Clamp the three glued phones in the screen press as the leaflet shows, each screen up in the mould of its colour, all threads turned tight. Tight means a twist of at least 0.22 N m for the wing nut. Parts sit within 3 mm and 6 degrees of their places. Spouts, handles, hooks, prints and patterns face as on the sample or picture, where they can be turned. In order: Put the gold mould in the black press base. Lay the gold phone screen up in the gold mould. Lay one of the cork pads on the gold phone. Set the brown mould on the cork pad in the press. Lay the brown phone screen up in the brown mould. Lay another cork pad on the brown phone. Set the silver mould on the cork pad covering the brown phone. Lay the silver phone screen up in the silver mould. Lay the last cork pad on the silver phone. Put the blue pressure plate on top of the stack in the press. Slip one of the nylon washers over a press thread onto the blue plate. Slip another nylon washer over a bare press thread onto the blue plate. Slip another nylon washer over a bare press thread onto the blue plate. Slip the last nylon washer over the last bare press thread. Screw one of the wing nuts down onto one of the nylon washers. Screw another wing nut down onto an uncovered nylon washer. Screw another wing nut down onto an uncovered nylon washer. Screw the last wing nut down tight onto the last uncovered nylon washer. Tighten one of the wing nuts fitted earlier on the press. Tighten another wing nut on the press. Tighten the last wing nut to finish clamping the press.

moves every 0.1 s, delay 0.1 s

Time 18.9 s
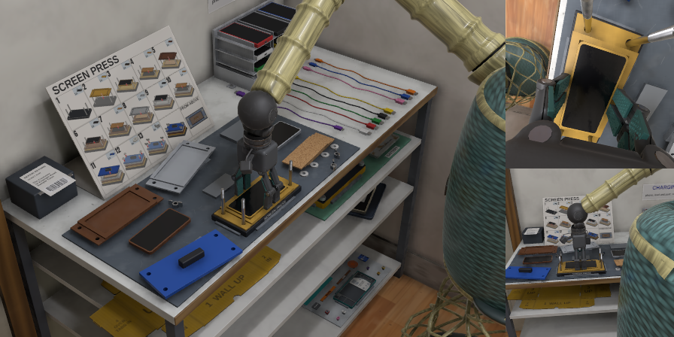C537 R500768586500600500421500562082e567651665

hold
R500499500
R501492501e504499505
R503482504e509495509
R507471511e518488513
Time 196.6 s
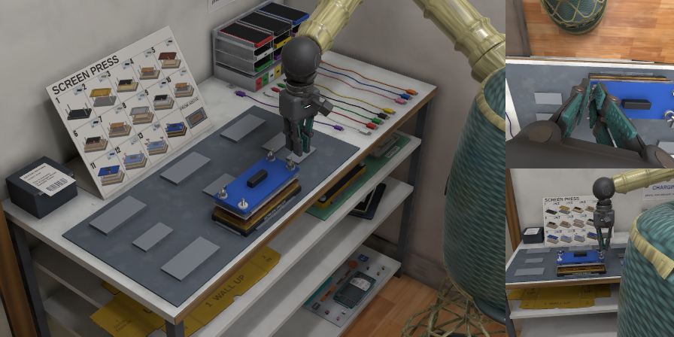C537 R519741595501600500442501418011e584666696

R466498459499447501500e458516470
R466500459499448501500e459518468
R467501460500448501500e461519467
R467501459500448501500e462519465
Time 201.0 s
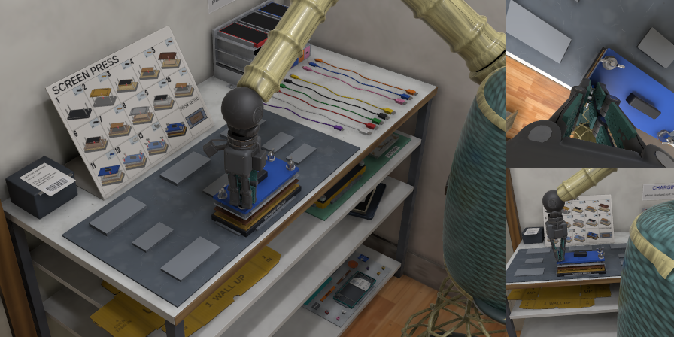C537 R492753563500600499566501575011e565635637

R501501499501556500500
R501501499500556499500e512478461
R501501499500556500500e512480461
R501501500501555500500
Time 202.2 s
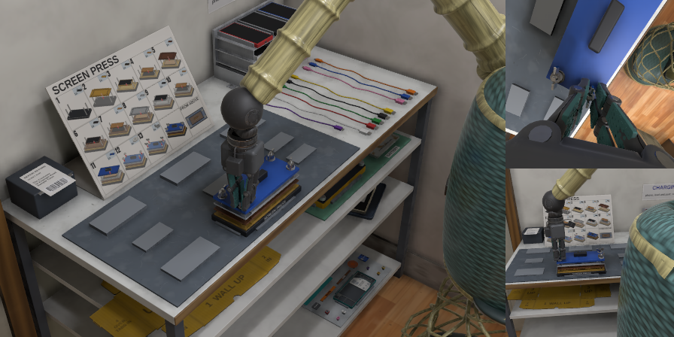C537 R492753563501600499590499457032e574621609

hold
R501500499500499500500
R501497499500490500500
R500492500500477500500e497503520
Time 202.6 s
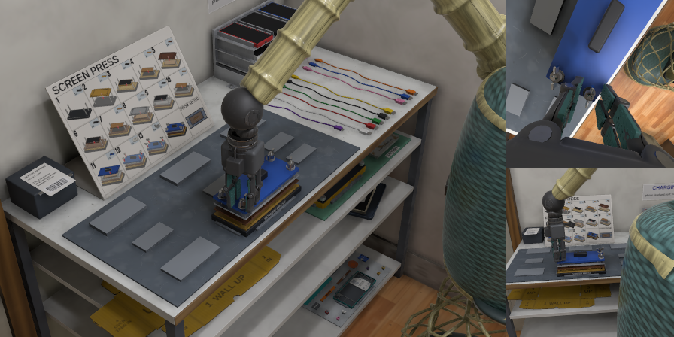C537 R493753562501600500593499463033e574621610

R500489500500462500500e494508533
R500488500500449500500e492513542
R500492500500443500500e488519544
R500497500500442500500e486523541
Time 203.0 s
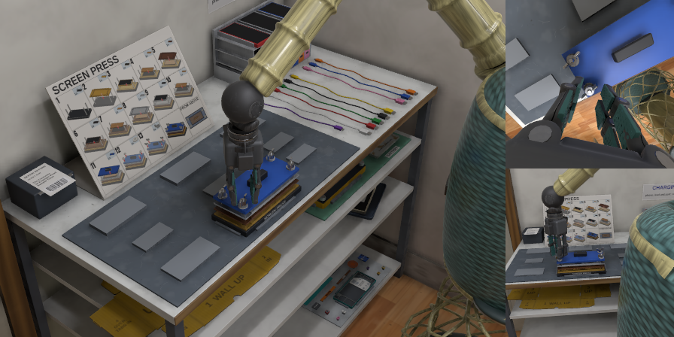C537 R492748563500600500594500533033e571626626

R500500500500441499500e485527538
R500501500500441499500e485529536
R500501500500443500500e486528532
R500500499500444500500
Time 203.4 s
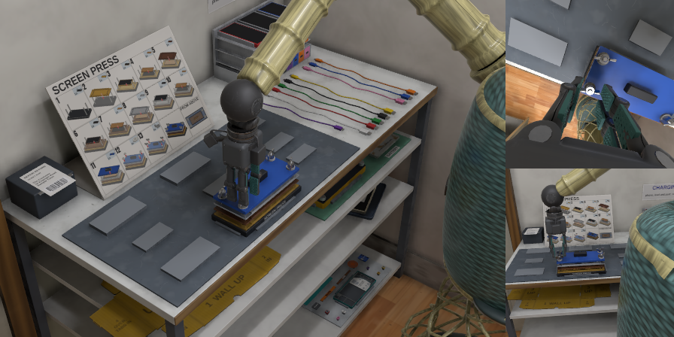C537 R492748563501600500533500594033e565638642

R500500499500445500500e489527525
R500500500500445500500
R500501501500445500500e490527522
R501500499500446500500e490527520
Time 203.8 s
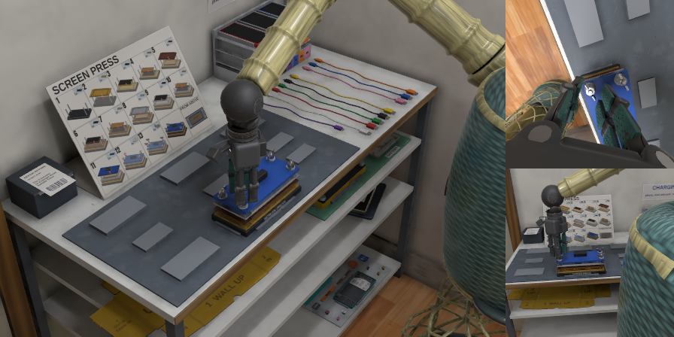C537 R492748563500600500451500587033e561650653

R500500499500447500500
R500500500500447500500e492524514
R500500500500447500500e492526514
R500501500500448500500
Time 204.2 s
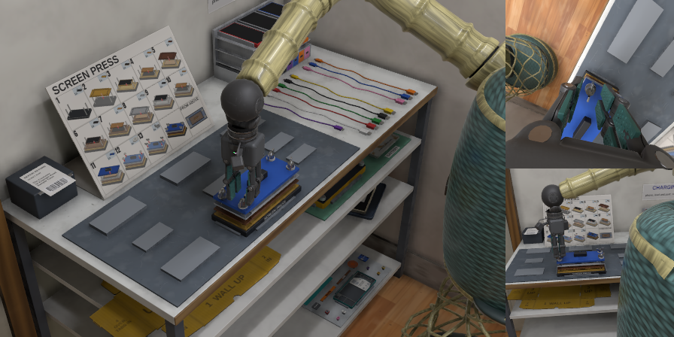C537 R492748563500600500403500524033e557661660

R500500499500447500500e493522510
R501500499500447500500
R500501501500447500500e494522508
R500500500500447500500
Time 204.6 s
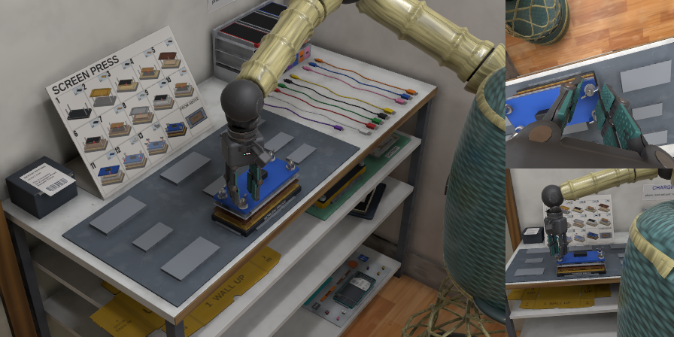C537 R492748564500600500416500446033e555670664

R500500499500449500500e495520507
R500499499500449500500
R500501500500449500500e495519505
R500500501500449500500
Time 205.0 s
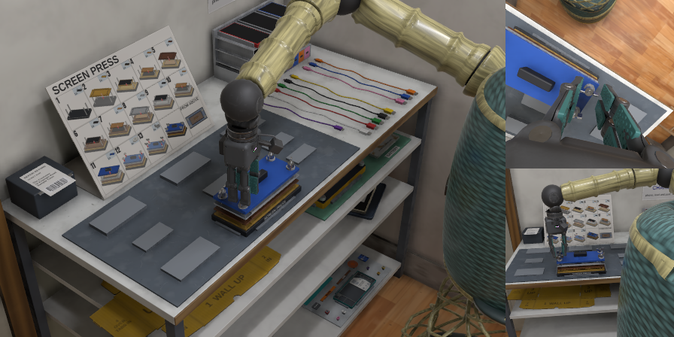C537 R492748564500600500478500402033e552678666

R500500500500449500500e496516503
R500500500500449500500e496518504
R500501500500450500500
R500501500500450500500e497514503
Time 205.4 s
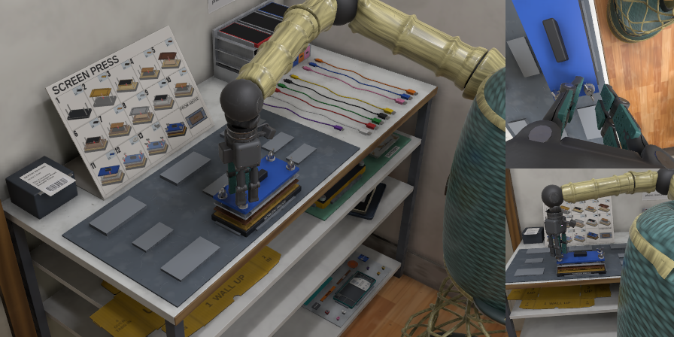C537 R492749564501600500553499415033e551685668

R500504500500464500500
R500509500500485500484
R500508500500513500500e500501500
R501504499500537500500e501494498
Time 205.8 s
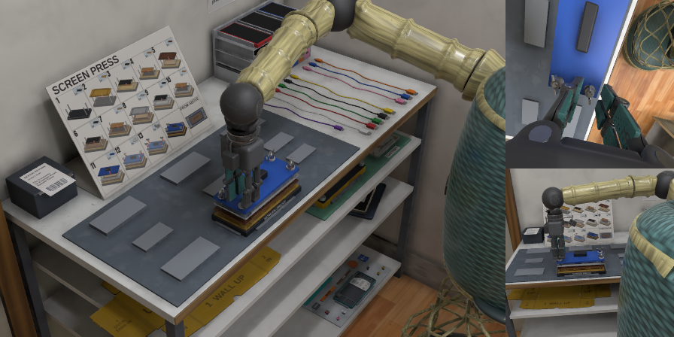C537 R492751564501600500571499429018e550688668

R501501499500549500500e502488497
R501500499500551500500e503486498
R500500499500551500500e503486497
R500500500500551500500e503485496
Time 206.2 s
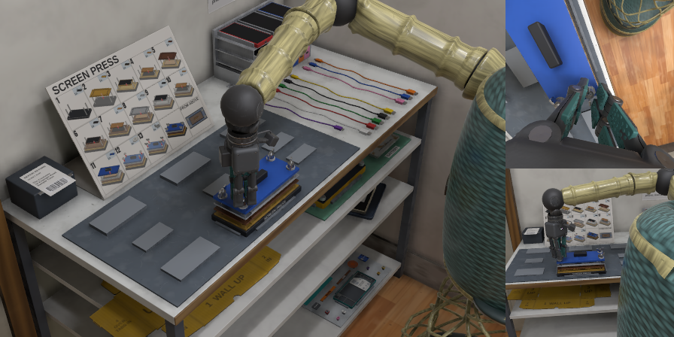C537 R492752564501600500503500400017e551683667

R500500499500551500500e503484495
R500499499500551500500e503484495
R500499499500551500500
R501499500500551500500e504482494
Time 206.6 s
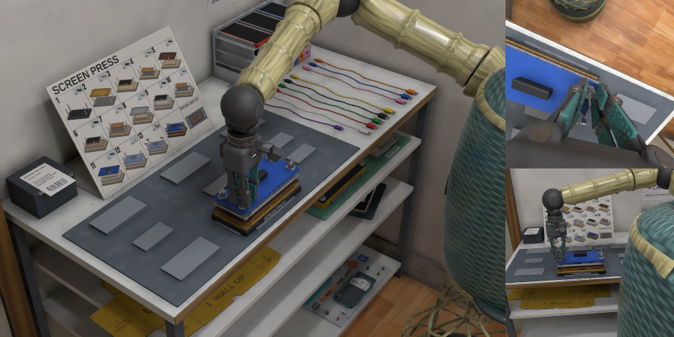C537 R492752564501600500432500427017e553675665

R501500499500551500500e504484494
R500500500500551500500e504483493
R500500500500552500500
R501500500500553500500e505480491
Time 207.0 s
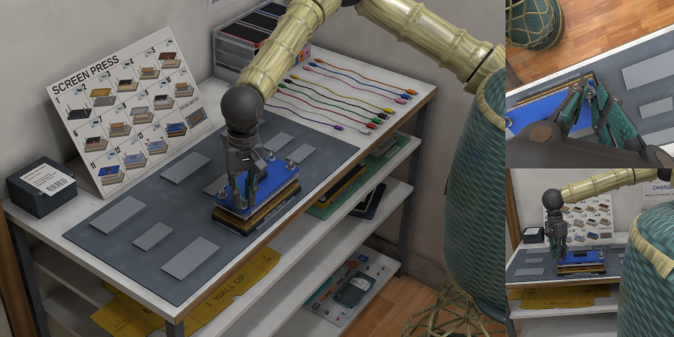C537 R492752563500600499400500496017e555667662

R501499500500554500500
R501500500500553500500e506479488
R501499499500553500500
R501500499500553500500e506478486
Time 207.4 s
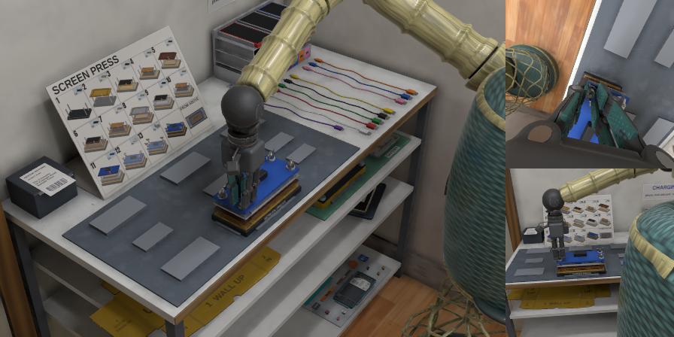C537 R492752563500600500429500570017e558657656

R500499500500555500500
R500500500500556500500e508475482
R500499499500555500500
R501499499500556500500e510475477
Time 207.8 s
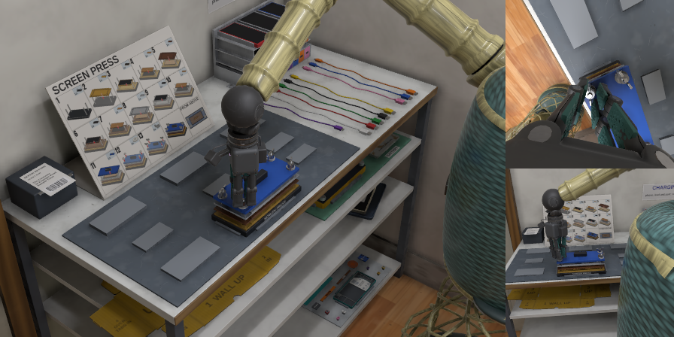C537 R492752563500600500515500599017e561646648

R500499499500557500500
R500500500500557500500e511474472
R500499500500558500500
R500499500500559500500e513474466
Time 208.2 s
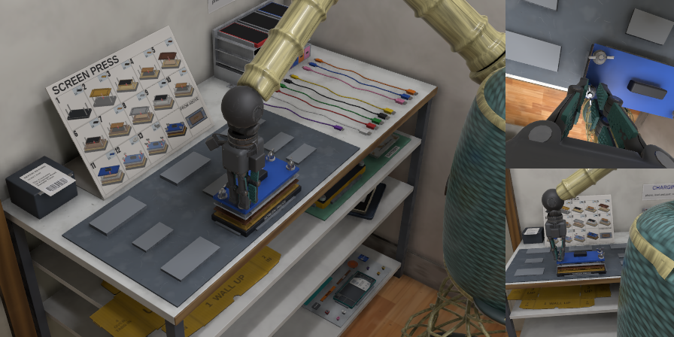C537 R492752563501600500580500560017e566634636

R500499500500559500500
R500499500500559500500e514476461
R501499500501552501500e513481464
R501500500501539501500
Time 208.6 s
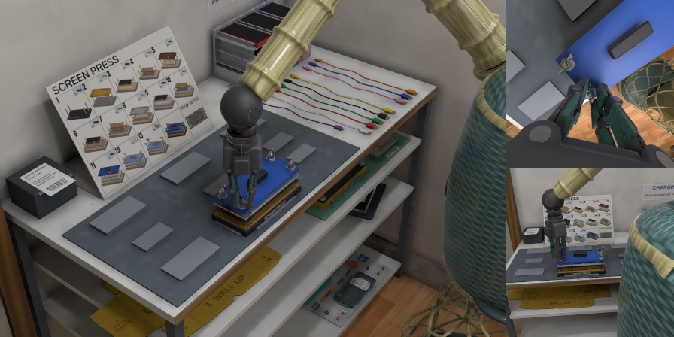C537 R492752563500600500596500472017e572624619

R500500501500526500500
hold
R501500500500502500500
hold
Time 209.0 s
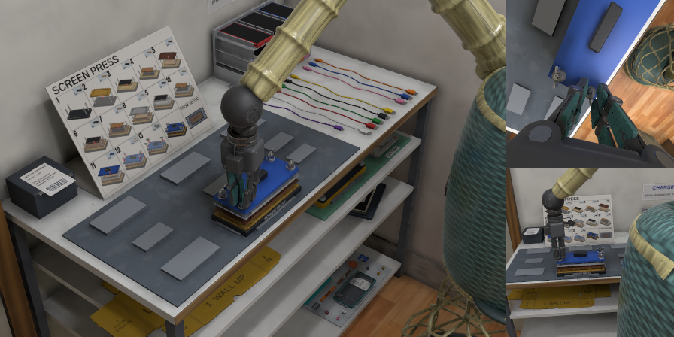C537 R492752563500600500590500457017e574622614

hold
hold
R500497499500488500516
R500494499500473500500e494507523
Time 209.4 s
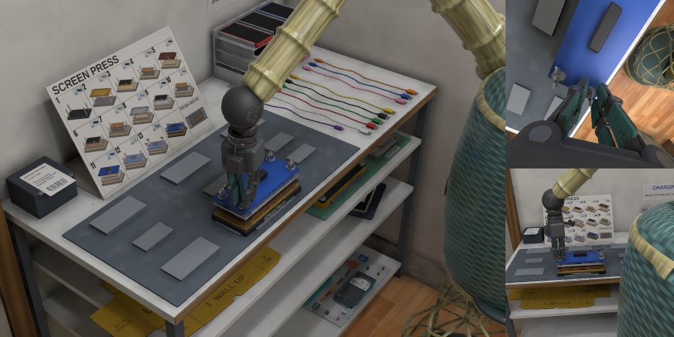C537 R492752562500600500593500464022e573622615

R500493500500458499500e491513536
R500494501500447499500e488519541
R500496500500442500500e487523541
R500498499500441500500e486526539
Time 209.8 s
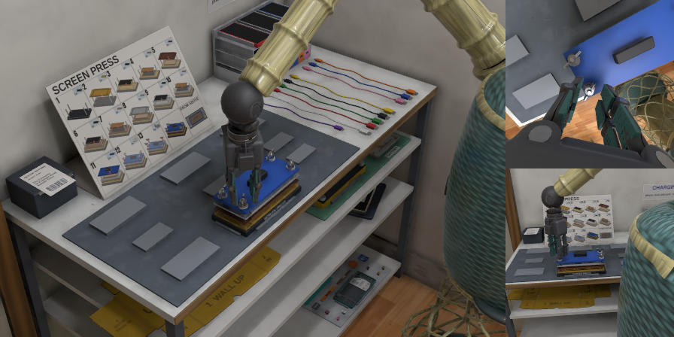C537 R492749563500600500593500537033e569630632

R500500500500442499500
R500501500500442499500e487529532
R500500499500443500500
R500500500500443500500e489528526
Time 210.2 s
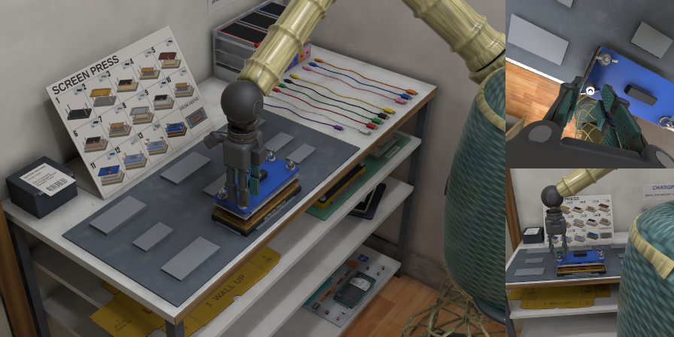C537 R492749563500600500529500596033e564642646

R500500500500445500500
R500501500500444499500e489528521
R500500500500445499500
R500500500500447500500e491526516
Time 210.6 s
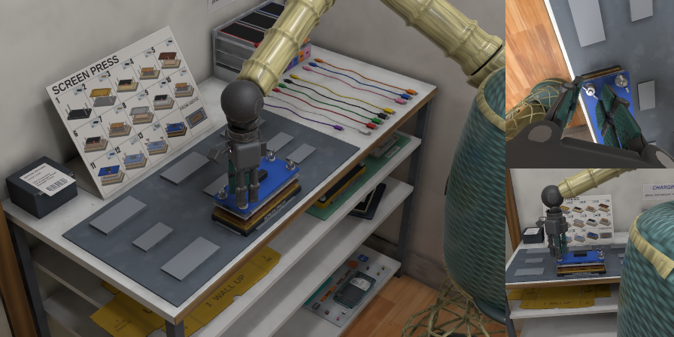C537 R492749563501600500448500586033e559653655

R501500499500447500500
R501501500500447500500e493524513
R500500499500447500500
R500500500500446500500e493523510
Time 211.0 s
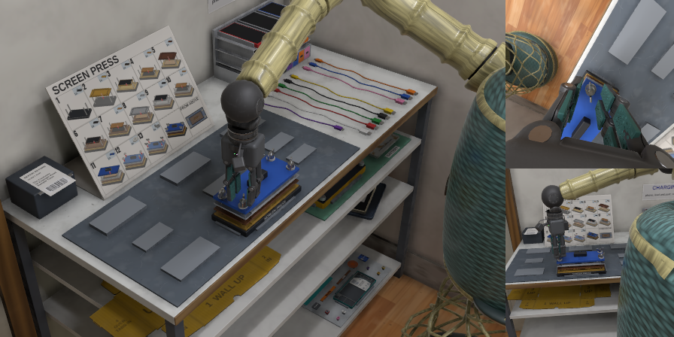C537 R492749563500600500402500521033e556664661

R500500500500447500500
R500501500500448500500e494521508
R500500500500449500500
R500500500500449500500e495519506
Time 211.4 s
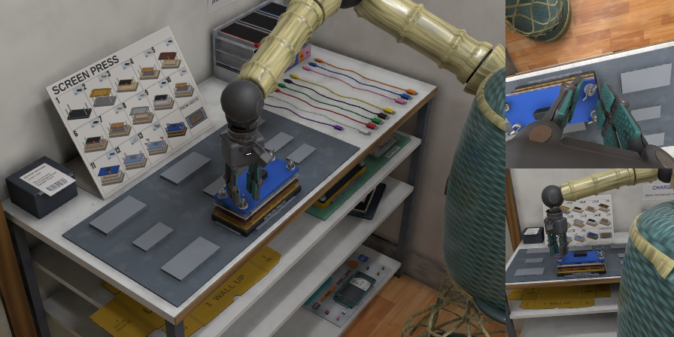C537 R492749564500600500423500437033e554673664

R500500500500449500500e495520506
R500500500500450500500e496518505
R500500500500450500500e496517504
R500500500500449500500
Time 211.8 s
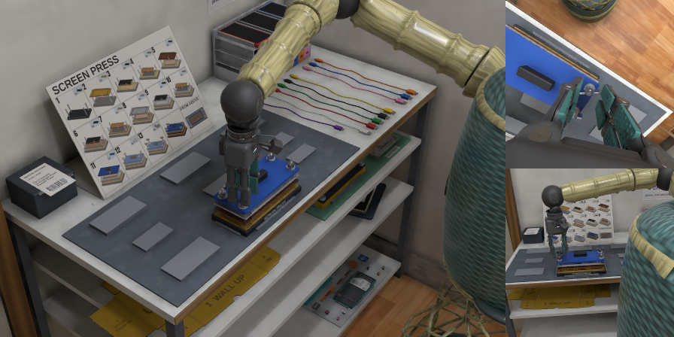C537 R492749564500600500480500402033e552681667

R500500500500449500500e497514503
R500500500500449500500e496516502
R500501500500449500500e496516502
R500501500500451500500e497514502
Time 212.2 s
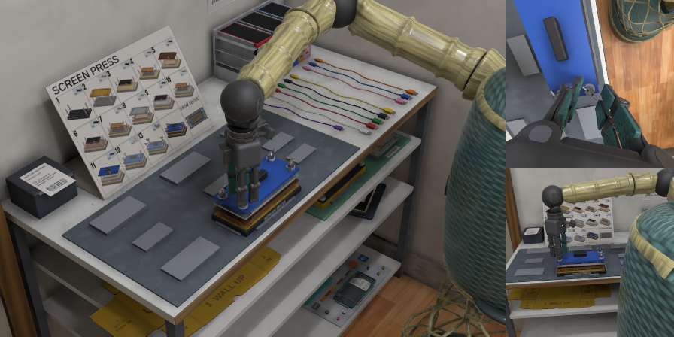C537 R492749564500600500554500416033e551687668

R500504499500466500500
R500509500500488500484
R500508500500515500500e500500500
R500504500500538500500e501494499
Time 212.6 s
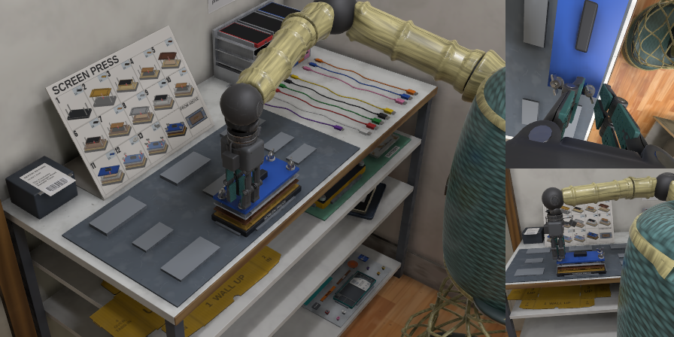C537 R492752564501600500570499429018e550690668

R501501499500550500497e502489498
R501500499500551500500e502487497
R501500499500551500500e503485497
R500500499500551500500e503486497
